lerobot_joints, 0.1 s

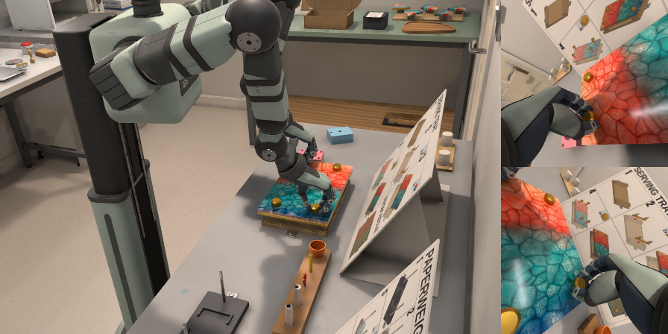R joints 117 13 21 125 12 40 -21, 432 -118 67, -1 0 -100, 95 30 -1, 16, tips 13 25 104, 17 54 105, 4 54 105, -10 48 102. L joints 113 -13 38 128 63 30 63, 383 94 67, -2 1 -100, -95 -30 1, 16, tips 14 -24 104, 18 -52 105, 3 -53 105, -11 -47 102. Torso joints 776. Base. Camera 497 -1035 700, -19 85 -49, 98 18 -7
{"right_j1.pos": 117.3, "right_j2.pos": 12.6, "right_j3.pos": 21.4, "right_j4.pos": 125.3, "right_j5.pos": 12.4, "right_j6.pos": 40.3, "right_j7.pos": -21.2, "right_grip.pos": 20, "right_thumb_x.pos": 13.1, "right_thumb_y.pos": 25.1, "right_thumb_z.pos": 104.2, "right_index_x.pos": 17.4, "right_index_y.pos": 53.8, "right_index_z.pos": 105.1, "right_middle_x.pos": 3.7, "right_middle_y.pos": 53.7, "right_middle_z.pos": 105.1, "right_ring_x.pos": -10.2, "right_ring_y.pos": 47.7, "right_ring_z.pos": 102.4, "left_j1.pos": 112.9, "left_j2.pos": -13.1, "left_j3.pos": 38.2, "left_j4.pos": 127.5, "left_j5.pos": 63.3, "left_j6.pos": 30.1, "left_j7.pos": 62.6, "left_grip.pos": 19, "left_thumb_x.pos": 13.7, "left_thumb_y.pos": -24.3, "left_thumb_z.pos": 104.2, "left_index_x.pos": 18.1, "left_index_y.pos": -52.1, "left_index_z.pos": 105.3, "left_middle_x.pos": 3.1, "left_middle_y.pos": -52.9, "left_middle_z.pos": 104.9, "left_ring_x.pos": -10.5, "left_ring_y.pos": -46.9, "left_ring_z.pos": 102.1, "t1.pos": 776.4, "forward.pos": 0.0, "left.pos": 0.0, "turn_left.pos": 0.0}

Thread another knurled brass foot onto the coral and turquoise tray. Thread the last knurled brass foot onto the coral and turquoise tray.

{"right_j1.pos": 116.0, "right_j2.pos": 4.9, "right_j3.pos": 27.7, "right_j4.pos": 124.9, "right_j5.pos": 34.3, "right_j6.pos": 41.2, "right_j7.pos": 12.2, "right_grip.pos": 1, "right_thumb_x.pos": 15.1, "right_thumb_y.pos": 44.1, "right_thumb_z.pos": 97.2, "right_index_x.pos": 16.7, "right_index_y.pos": 41.5, "right_index_z.pos": 100.9, "right_middle_x.pos": 3.7, "right_middle_y.pos": 44.7, "right_middle_z.pos": 102.1, "right_ring_x.pos": -10.2, "right_ring_y.pos": 47.6, "right_ring_z.pos": 102.4, "left_j1.pos": 113.5, "left_j2.pos": -6.6, "left_j3.pos": 34.6, "left_j4.pos": 131.0, "left_j5.pos": 52.9, "left_j6.pos": 42.2, "left_j7.pos": 40.9, "left_grip.pos": 1, "left_thumb_x.pos": 12.7, "left_thumb_y.pos": -43.0, "left_thumb_z.pos": 98.2, "left_index_x.pos": 17.2, "left_index_y.pos": -41.6, "left_index_z.pos": 101.9, "left_middle_x.pos": 3.7, "left_middle_y.pos": -43.9, "left_middle_z.pos": 101.9, "left_ring_x.pos": -10.5, "left_ring_y.pos": -47.6, "left_ring_z.pos": 102.1, "t1.pos": 776.4, "forward.pos": 0.0, "left.pos": 0.0, "turn_left.pos": 0.0}
